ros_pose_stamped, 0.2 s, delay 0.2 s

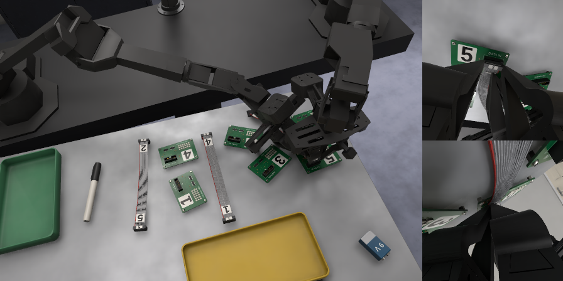R 449 154 20, 70 50 -51, -42 87 27, 0. L 469 166 34, -4 -6 -100, 8 -99 6, 24. Camera 762 -80 630, -55 8 -83, 27 96 -9
right_pose: {position: {x: 0.4488, y: 0.1542, z: 0.0200}, orientation: {x: -0.130, y: 0.858, z: 0.225, w: 0.443}}
right_gripper: {position: 0.0000}
left_pose: {position: {x: 0.4691, y: 0.1655, z: 0.0338}, orientation: {x: 0.999, y: 0.039, z: -0.021, w: 0.031}}
left_gripper: {position: 0.0237}

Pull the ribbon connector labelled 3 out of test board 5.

right_pose: {position: {x: 0.4488, y: 0.1542, z: 0.0200}, orientation: {x: -0.130, y: 0.858, z: 0.225, w: 0.442}}
left_pose: {position: {x: 0.4692, y: 0.1640, z: 0.0373}, orientation: {x: 0.999, y: 0.042, z: -0.022, w: -0.002}}
left_gripper: {position: 0.0137}
